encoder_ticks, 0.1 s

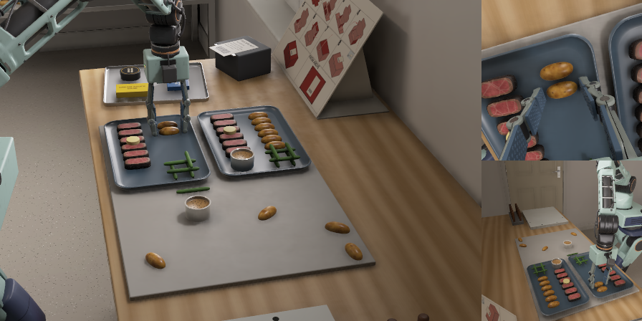R joints -38 58 28 75 -29 54 -27, 383 492 37, 0 0 -100, 99 15 0, 56. Torso joints 383. Base. Camera 410 -1186 894, 7 87 -50, 100 -8 0
1615,2713,2363,2898,1715,2660,1742,56,383,0,0,2048

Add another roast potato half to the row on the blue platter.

1627,2704,2384,2901,1703,2675,1749,56,382,0,0,2048
